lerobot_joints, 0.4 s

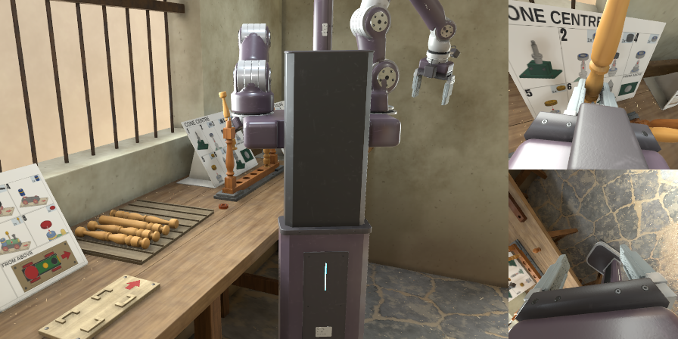R joints 75 -12 14 135 23 41 135, 176 -404 1213, 27 -1 -96, -71 -68 -19, 94. L joints -5 44 35 88 49 -51 -6, 586 271 1036, 69 52 -49, 64 -76 9, 30. Torso joints 865. Base. Camera -1339 220 1378, 97 -2 -26, -3 -100 -1
{"right_j1.pos": 75.4, "right_j2.pos": -11.7, "right_j3.pos": 13.8, "right_j4.pos": 134.6, "right_j5.pos": 23.1, "right_j6.pos": 40.8, "right_j7.pos": 134.6, "right_grip.pos": 100, "left_j1.pos": -5.4, "left_j2.pos": 43.9, "left_j3.pos": 34.5, "left_j4.pos": 87.6, "left_j5.pos": 49.4, "left_j6.pos": -50.8, "left_j7.pos": -6.3, "left_grip.pos": 31, "t1.pos": 865.5, "forward.pos": 0.0, "left.pos": 0.0, "turn_left.pos": 0.0}

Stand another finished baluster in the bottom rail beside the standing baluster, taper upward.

{"right_j1.pos": 75.6, "right_j2.pos": -11.6, "right_j3.pos": 13.8, "right_j4.pos": 134.6, "right_j5.pos": 23.1, "right_j6.pos": 40.9, "right_j7.pos": 134.5, "right_grip.pos": 100, "left_j1.pos": -22.2, "left_j2.pos": 61.9, "left_j3.pos": 29.9, "left_j4.pos": 73.4, "left_j5.pos": 69.9, "left_j6.pos": -62.4, "left_j7.pos": -14.2, "left_grip.pos": 21, "t1.pos": 865.5, "forward.pos": -0.1, "left.pos": 0.0, "turn_left.pos": 0.0}
